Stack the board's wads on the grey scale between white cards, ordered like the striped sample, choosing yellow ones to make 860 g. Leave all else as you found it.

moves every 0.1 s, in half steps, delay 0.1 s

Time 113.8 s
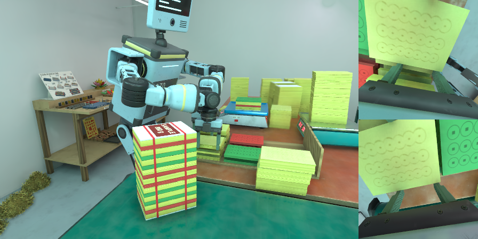C515 R529593478498600497594500466076e457526457 L529593515501600503406500534076e554521584

R508466522502508498500 L508466498498510502500
R517456534502512498500 L524454512496514502500
R531450547504516498500 L543448529496518502500
R543450557504518500500 L557448541498520502500
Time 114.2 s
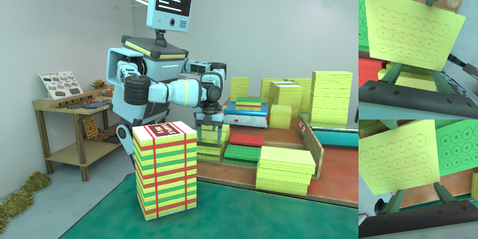C515 R531585482499600497591500460076e460524458 L533585518502600503408501540076e557518586

R547450561502518500500 L563448547498520502500
R549450563502518498500 L563450549498518502500
R551452563502516498500e561478529 L563452549498516502500
R551454563502514498500 L563454549498516500500
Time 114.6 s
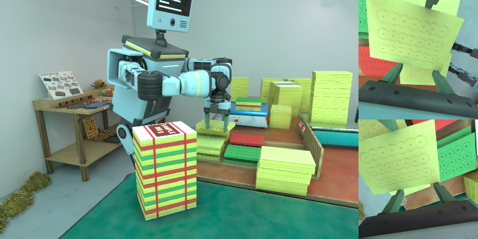C515 R541575494498600498585500448076e471521462 L547575529501600502415500552075e567511599

R553454563502514498500 L565454551498516500500
R553456565502514500500 L563456551500514502500
R555454565502514500500 L565456551500514502500
R555456565500512498500 L563456551498514500500
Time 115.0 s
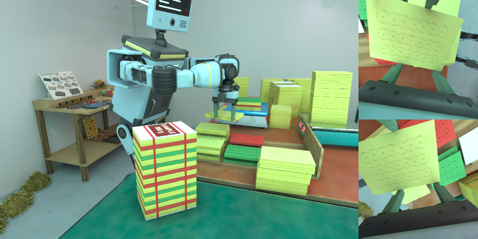C515 R552566506498600498579501439076e484517470 L561566540501600502420500561076e575506613

R557454565500512498500 L563456553498512500500
R553458563502510498500 L559458551500510500500
R549462557502508498500 L553462545500508500500
R529476537 L531476525498506500500
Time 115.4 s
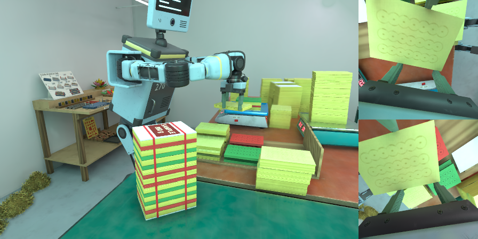C515 R564557519498600498574500433076e497512481 L575557552502600502426500567076e579502626

L510490506
hold
R502498504
hold
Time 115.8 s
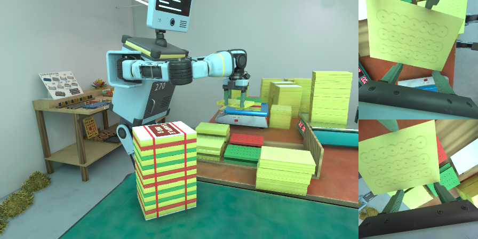C515 R566555521498600498573500432076e501510486 L578555554502600502427500568075e579501630

hold
hold
B501502504
B504506515
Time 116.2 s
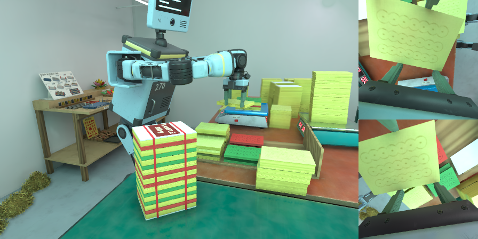C515 R566555521498600498573500432076e501510486 L578555555502600502427500568075e579500630

B507511531
B510517546
B513522558
B515526565
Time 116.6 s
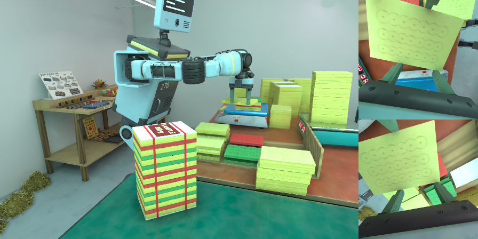C515 R580555537498600498580500440076e515510493 L588555571502600502420500559075e581500644

B515527568
B514526567
B513523561
B511519551
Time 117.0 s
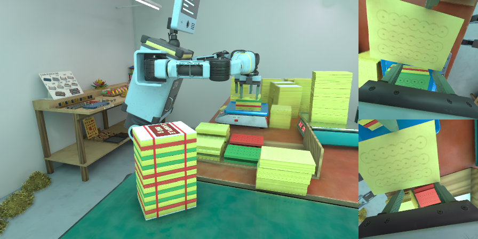C515 R601555571499600497591500458076e546510514 L602555607501600502409500542075e580500675

B508514539
B505509524
hold
hold
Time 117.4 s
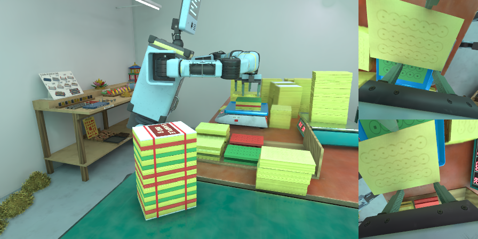C515 R608555590499600497595500468076e562510530 L605555625501600502405500532075e575501694

hold
hold
hold
hold
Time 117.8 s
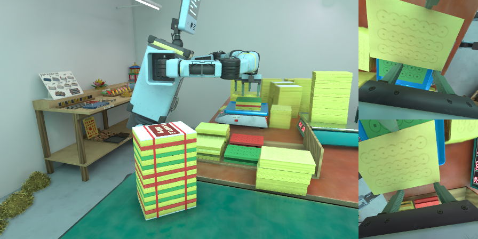C515 R607555589499600497595500467076e562510530 L605555624501600503405500532075e575500694

hold
hold
hold
hold
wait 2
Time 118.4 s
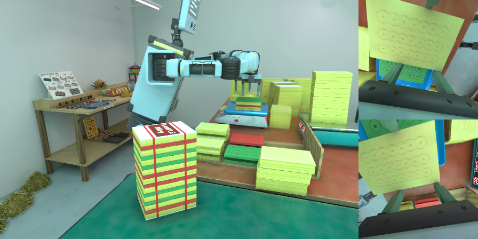C515 R608555589499600497595500467076e562510530 L605555624501600503405500532075e575500694

R515500534 L515500524
R533502565502502500500 L533502557
R540508583 L542508575498502502500
R538516583500502498500 L542516573498504502500
